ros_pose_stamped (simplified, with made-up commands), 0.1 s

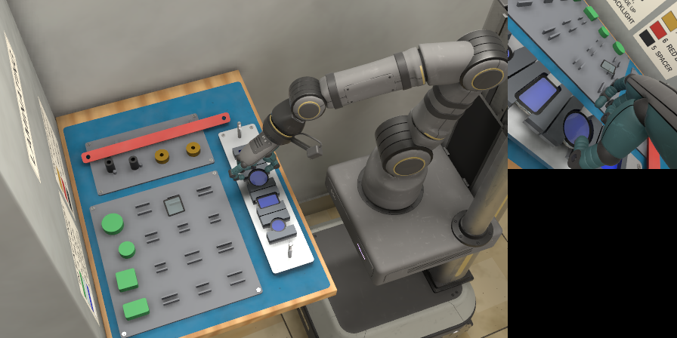R 374 -35 855, 0 -1 -100, 100 0 0, 28, tips 13 11 91, 13 67 91, 6 36 59. Base. Camera 614 655 1980, -18 -52 -83, -94 33 0
pose: {position: {x: 0.3738, y: -0.0351, z: 0.8553}, orientation: {x: 0.709, y: 0.705, z: -0.004, w: 0.003}}
gripper: {position: 0.0278}
thumb: {thumb_x: 0.0130, thumb_y: 0.0113, thumb_z: 0.0907}
index: {index_x: 0.0135, index_y: 0.0671, index_z: 0.0913}
middle: {middle_x: 0.0056, middle_y: 0.0364, middle_z: 0.0595}
base: {forward: 0.0000, left: 0.0000, turn_left: 0.000}

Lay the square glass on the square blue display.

pose: {position: {x: 0.4222, y: -0.0338, z: 0.8639}, orientation: {x: 0.705, y: 0.708, z: -0.040, w: 0.035}}
gripper: {position: 0.0242}
thumb: {thumb_x: 0.0131, thumb_y: 0.0138, thumb_z: 0.0907}
index: {index_x: 0.0135, index_y: 0.0651, index_z: 0.0913}
middle: {middle_x: 0.0056, middle_y: 0.0365, middle_z: 0.0614}
base: {forward: 0.0001, left: -0.0002, turn_left: 0.000}
